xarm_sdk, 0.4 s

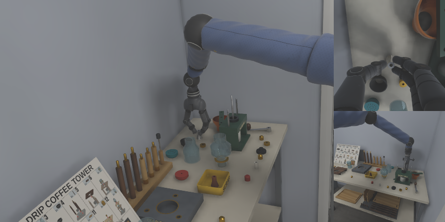R 565 -986 825, -1 0 -100, -93 37 1, 13, tips 0 -18 177, 15 17 178, -15 17 178. Base. Camera 506 687 1620, 11 -92 -37, -99 -6 -13
arm.set_servo_cartesian([564.5, -985.9, 825.0, 179.6, -0.4, -111.7])
arm.set_gripper_position(70)
arm.move_thumb(0.0, -17.8, 176.6)
arm.move_index(15.2, 17.3, 178.3)
arm.move_middle(-15.2, 17.3, 178.0)
base.move(0.0, 0.0, 0.0)

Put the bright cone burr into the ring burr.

arm.set_servo_cartesian([564.6, -985.8, 825.2, 179.5, -0.4, -111.7])
arm.set_gripper_position(32)
arm.move_thumb(0.0, -16.6, 176.9)
arm.move_index(15.2, 15.2, 177.6)
arm.move_middle(-15.2, 9.6, 178.1)
